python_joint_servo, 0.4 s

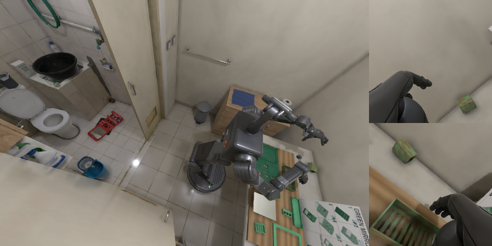R joints 50 1 -51 73 12 -81 48, 575 22 939, 0 0 -100, 100 1 0, 89, tips 15 -5 125, 21 99 125, 4 99 125, -12 99 122, -28 99 105. L joints 42 39 -19 111 34 -72 22, 572 254 1161, 46 -6 -89, -87 14 -46, 96, tips 15 11 123, 23 -101 126, 6 -105 126, -10 -39 69, -21 -39 63. Torso joints 390. Base. Camera -314 -500 1964, -12 53 -84, 93 35 9
right.servo_j([0.879, 0.022, -0.898, 1.276, 0.204, -1.406, 0.841])
right.gripper.move(0.089)
right.move_thumb(0.015, -0.005, 0.125)
right.move_index(0.021, 0.099, 0.125)
right.move_middle(0.004, 0.099, 0.125)
right.move_ring(-0.012, 0.099, 0.122)
right.move_little(-0.028, 0.099, 0.105)
left.servo_j([0.741, 0.686, -0.332, 1.946, 0.589, -1.258, 0.389])
left.gripper.move(0.096)
left.move_thumb(0.015, 0.011, 0.123)
left.move_index(0.023, -0.101, 0.126)
left.move_middle(0.006, -0.105, 0.126)
left.move_ring(-0.010, -0.039, 0.069)
left.move_little(-0.021, -0.039, 0.063)
torso.move(0.390)
base.move(0.000, 0.000, 0.000)

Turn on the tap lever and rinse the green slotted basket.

right.servo_j([0.863, 0.028, -0.900, 1.272, 0.194, -1.385, 0.848])
right.move_ring(-0.013, 0.100, 0.122)
right.move_little(-0.028, 0.100, 0.105)
left.move_thumb(0.016, 0.012, 0.123)
left.move_index(0.023, -0.106, 0.124)
left.move_middle(0.006, -0.106, 0.125)
left.move_ring(-0.010, -0.041, 0.066)
left.move_little(-0.021, -0.039, 0.060)
